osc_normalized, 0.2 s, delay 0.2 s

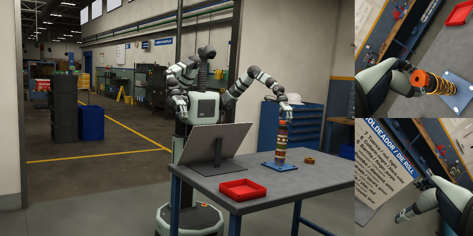R 384 -351 295, 0 0 -100, 100 0 0, 81, tips 13 -10 103, 18 89 104, 3 90 105, -11 90 102. L 602 221 281, 0 0 -100, -98 20 0, 44, tips 13 -10 104, 19 -66 105, 5 -66 105, -8 -34 54. Base. Camera 1774 -1181 546, -85 50 -16, 49 87 5

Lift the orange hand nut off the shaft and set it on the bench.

[0.000, 0.000, 0.000, 0.000, 0.000, 0.000, -1.00, 0.000, 0.000, 0.000, 0.000, 0.000, 0.000, 0.000, 0.000, 0.000, 0.000, 0.000, 0.000, 0.003, 0.000, 0.052, 0.000, 0.000, 0.000, 0.31, 0.000, -0.008, -0.004, -0.001, 0.013, -0.004, 0.000, 0.013, -0.004, 0.000, 0.000, 0.000, 0.000, 0.000, 0.000]
